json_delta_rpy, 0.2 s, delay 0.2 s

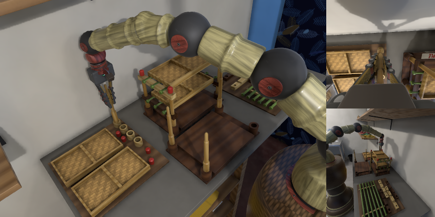R 820 204 159, 1 0 -100, 0 -100 0, 13. Base. Camera 25 516 811, 60 -44 -67, -66 -74 -10

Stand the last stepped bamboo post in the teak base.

{"arm": {"position": {"x": -4.9, "y": -0.6, "z": 27.5}, "grip": 0.00}}
